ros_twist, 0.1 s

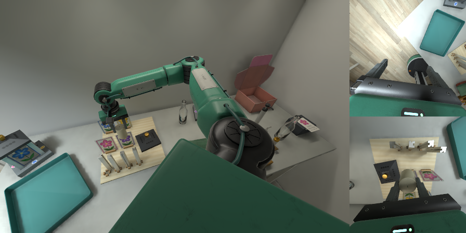R 560 -271 224, 0 1 -100, 47 88 1, 43. L 591 384 462, 0 0 -100, 0 -100 0, 110. Base. Head -57 44. Camera 101 -68 722, 39 -60 -70, -84 -55 0

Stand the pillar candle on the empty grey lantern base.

right_twist: {linear: {x: -0.059, y: -0.142, z: 0.167}, angular: {x: -0.01, y: 0.01, z: -0.52}}
right_gripper: {position: 0.034}
left_twist: {linear: {x: 0.000, y: 0.000, z: 0.000}, angular: {x: 0.00, y: 0.00, z: 0.00}}
left_gripper: {position: 0.110}
cmd_vel: {linear: {x: 0.000, y: 0.000}, angular: {z: 0.00}}
head: {pan: 0.00, tilt: 0.00}
